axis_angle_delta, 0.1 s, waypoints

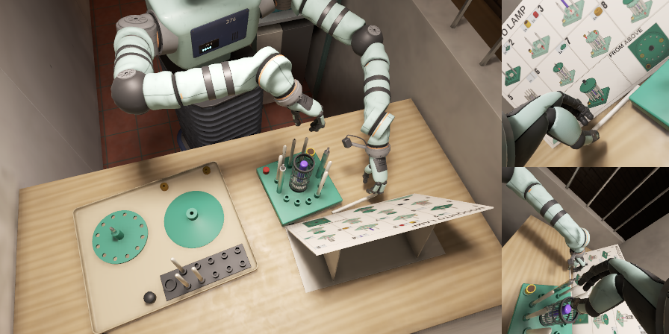R 534 33 280, 0 0 -100, 71 71 0, 22, tips 13 22 104, 20 57 106, 6 57 105. L 694 185 59, -1 -7 -100, -99 13 0, 18, tips 13 -24 104, 20 -54 105, 5 -54 105. Base. Camera 905 -325 1000, -41 22 -89, 49 87 -1

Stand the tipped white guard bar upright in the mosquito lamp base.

right position: 0.1 0.0 0.0; rotation: -0.08 -0.23 0.97 0.4; gripper: 2.1; thumb: 0.0 0.0 0.0; middle: 0.0 0.0 0.0
left position: 1.2 -1.4 -1.2; rotation: 0.15 -0.19 0.97 1.2; gripper: 1.8; thumb: 0.0 0.0 0.0; index: -0.1 0.0 0.0; middle: 0.0 0.0 0.0
base: 0.0 0.1 0.0
